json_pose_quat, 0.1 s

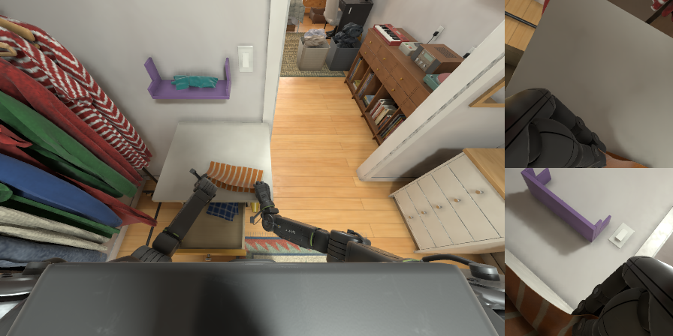R 488 -16 869, 73 21 -65, 62 18 76, 0, tips 12 34 105, 19 41 105, 4 40 106, -11 38 102, -23 40 92. L 534 234 882, 89 -11 -44, 26 -68 69, 0, tips 13 -35 106, 18 -42 106, 4 -38 105, -11 -38 103, -23 -40 92. Base. Head 0 57. Camera 123 1 1599, 54 0 -84, 0 -100 0
{"right": {"position": [0.488, -0.016, 0.869], "rotation": [0.256, 0.545, 0.726, 0.333], "gripper": 0.000, "thumb": [0.012, 0.034, 0.105], "index": [0.019, 0.041, 0.105], "middle": [0.004, 0.040, 0.106], "ring": [-0.011, 0.038, 0.102], "little": [-0.023, 0.040, 0.092]}, "left": {"position": [0.534, 0.234, 0.882], "rotation": [0.253, 0.790, 0.311, 0.463], "gripper": 0.000, "thumb": [0.013, -0.035, 0.106], "index": [0.018, -0.042, 0.106], "middle": [0.004, -0.038, 0.105], "ring": [-0.011, -0.038, 0.103], "little": [-0.023, -0.040, 0.092]}, "base": [0.000, 0.000, 0.000], "head": [0.001, 1.000]}

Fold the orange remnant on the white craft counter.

{"right": {"position": [0.487, -0.016, 0.865], "rotation": [0.256, 0.544, 0.724, 0.338], "thumb": [0.014, 0.048, 0.100], "index": [0.017, 0.033, 0.102], "middle": [0.004, 0.035, 0.103], "little": [-0.024, 0.039, 0.092]}, "left": {"position": [0.533, 0.233, 0.879], "rotation": [0.250, 0.792, 0.310, 0.463], "thumb": [0.014, -0.052, 0.100], "index": [0.017, -0.032, 0.102], "middle": [0.004, -0.034, 0.104], "ring": [-0.011, -0.039, 0.103], "little": [-0.024, -0.040, 0.092]}}
